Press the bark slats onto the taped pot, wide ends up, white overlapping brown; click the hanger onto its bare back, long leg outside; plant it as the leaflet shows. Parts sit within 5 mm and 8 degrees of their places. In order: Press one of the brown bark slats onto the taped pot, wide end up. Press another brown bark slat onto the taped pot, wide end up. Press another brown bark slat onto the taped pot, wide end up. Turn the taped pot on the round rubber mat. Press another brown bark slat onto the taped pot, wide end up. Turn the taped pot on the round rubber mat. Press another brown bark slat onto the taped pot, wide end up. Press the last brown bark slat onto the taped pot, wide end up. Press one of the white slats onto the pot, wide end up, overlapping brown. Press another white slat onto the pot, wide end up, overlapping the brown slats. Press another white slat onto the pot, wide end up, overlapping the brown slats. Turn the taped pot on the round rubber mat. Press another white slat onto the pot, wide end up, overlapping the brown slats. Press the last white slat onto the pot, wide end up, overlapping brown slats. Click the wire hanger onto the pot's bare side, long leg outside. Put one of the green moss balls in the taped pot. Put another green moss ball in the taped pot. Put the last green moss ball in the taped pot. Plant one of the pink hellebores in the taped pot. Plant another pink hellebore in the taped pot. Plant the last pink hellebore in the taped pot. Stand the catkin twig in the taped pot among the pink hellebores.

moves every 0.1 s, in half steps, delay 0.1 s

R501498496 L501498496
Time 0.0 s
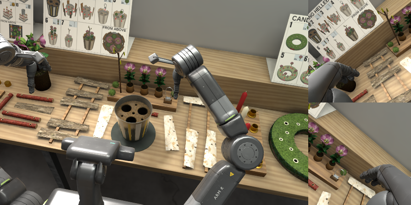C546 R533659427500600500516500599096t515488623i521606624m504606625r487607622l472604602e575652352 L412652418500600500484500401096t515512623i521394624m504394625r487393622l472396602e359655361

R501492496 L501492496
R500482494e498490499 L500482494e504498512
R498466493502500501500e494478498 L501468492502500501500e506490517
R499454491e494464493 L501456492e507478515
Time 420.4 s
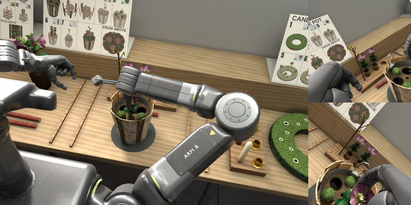C546 R491669412500600500507500600039t515520624i524574626m506573625r490542557l478541552e557609347 L436653418539592497456516411022t515479624i515428625m506457574r490459566l479461559e336648389

Rt500491500r500499504l501498505
Rr500500504l501498503
Rr500500502l501499503
Rr500500502
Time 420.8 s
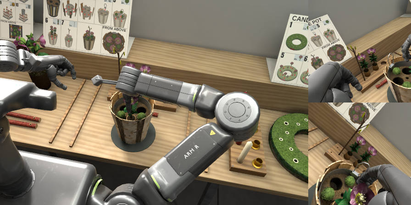C546 R491669412500600500507500600065t515507624i524587626m506587626r490541563l478539558e557609347 L436653418539592497456516411022t515479624i515428625m506457574r490459566l479461559e336648389

Rr500500502
hold
Rr500499501
Rr500499501
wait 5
R499494497
R499488497
R499476497
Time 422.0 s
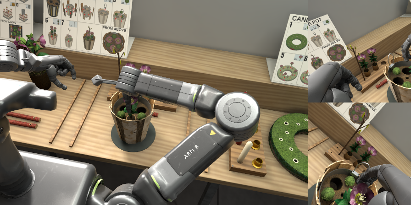C546 R490669412500600500507500600065t515507624i524587626m506587626r490540566l478539559e557609347 L436653418539592497456516411022t515479624i515428625m506457574r490459566l479461559e336648389

R501462498
R501452503
R502448511499502497500
R506456530
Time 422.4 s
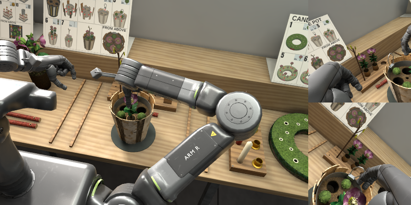C546 R491661412500600500507500600065t515507624i524587626m506587626r490540566l478539559e557607345 L436653418539592497456516411022t515479624i515428625m506457574r490459566l479461559e336648389

R512474554499502497500e480490520
R518496577497502497500e475500533
R522514598497502497500e468510550
R523526609497502497500e465522559
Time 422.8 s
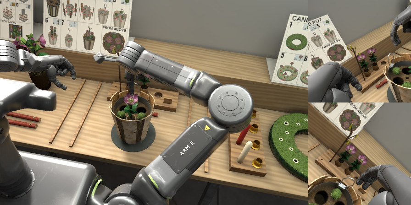C546 R493657425502600498508502600065t515507624i524587626m506587626r490540566l478539559e553605349 L436653418539592497456516411022t515479624i515428625m506457574r490459566l479461559e336648389

R523530614496504499500e459526563
R523534614e456532565
R521532613499502502500e452534563
R518534610501502503500
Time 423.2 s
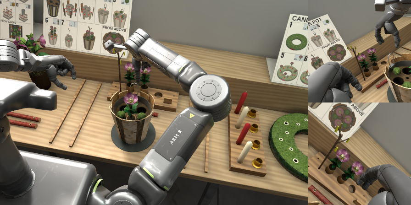C546 R498664448503600494510505599065t515507624i524587626m506587626r490540566l478539559e544610362 L436653418539592497456516411022t515479624i515428625m506457574r490459566l479461559e336649389

R516538609504502501500
R516538604507500503500
R515536596510498502500
R514530576
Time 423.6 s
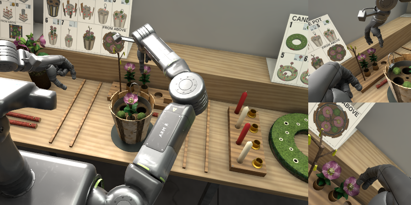C546 R501671470500600496510504599065t515507624i524587626m506587626r490540566l478539559e533620374 L436653418539592497456516411022t515479624i515428625m506457574r490459566l479461559e336648389

R508522552506500500500
R505512527506500500500
R502504511
hold
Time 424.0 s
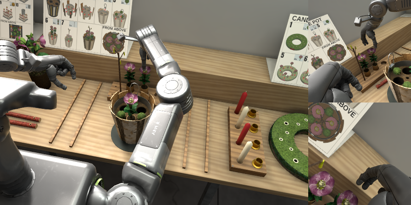C546 R502676480500600499510501600065t515507624i524587626m506587626r490540566l478539559e525628381 L436653418539592497456516411022t515479624i515428625m506457574r490459566l479461559e336648389

hold
hold
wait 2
R501504496
R501512496
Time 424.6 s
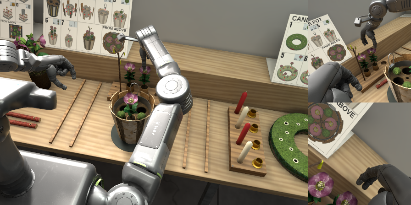C546 R502676480500600500510500600065t515507624i524587626m506587626r490540566l478539559e525628381 L436653418539592497456516411022t515479624i515428625m506457574r490459566l479461559e336648389

R503526497
R503536499e499512504
R503540499
R501536498
